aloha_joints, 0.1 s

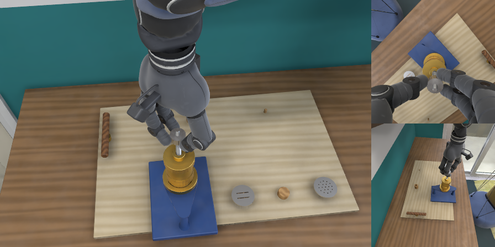R joints 130 22 -115 104 -73 33 147, 734 -48 1051, 0 0 -100, 93 37 0, 15, tips 0 -20 176, 15 15 177, -15 22 179. Torso joints 548. Camera 424 88 1551, 53 -26 -81, -46 -89 -1
[2.276, 0.383, -2.010, 1.818, -1.272, 0.577, 2.567, 0.10, 0.000, -0.020, 0.176, 0.015, 0.015, 0.177, -0.015, 0.022, 0.179, 0.548]

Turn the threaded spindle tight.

[2.280, 0.382, -2.018, 1.818, -1.269, 0.578, 2.578, 0.01, 0.000, -0.018, 0.175, 0.015, 0.015, 0.176, -0.015, 0.020, 0.178, 0.548]
